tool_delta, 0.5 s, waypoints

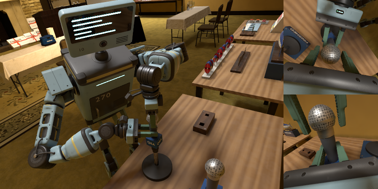R -2 564 590, 99 10 -1, -1 0 -100, 30. L -6 499 591, -1 100 0, 1 0 100, 62. Base. Camera 1600, -6 53 85, 99 11 0

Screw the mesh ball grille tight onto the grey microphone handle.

R500500500500500500491 L500500499500500371500 B500500500
